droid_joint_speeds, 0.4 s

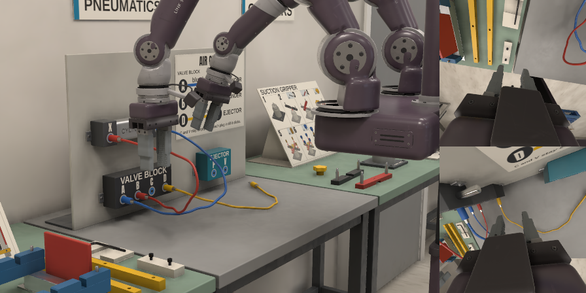R joints -11 23 50 58 11 32 15, 565 -65 221, 27 15 -95, -17 -96 -20, 39. L joints 28 26 20 104 0 30 -33, 389 367 215, -1 0 -100, -7 -100 0, 39. Torso joints 855. Base. Camera -421 1400 488, 53 -83 -18, -84 -54 0

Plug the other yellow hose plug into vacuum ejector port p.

[0.30, 0.19, 0.02, 0.02, -0.66, 0.04, 0.58, 0.58, 0.00, -0.01, 0.00, 0.01, 0.00, 0.00, 0.00, 0.58, 0.000, 0.000, 0.000, 0.000]
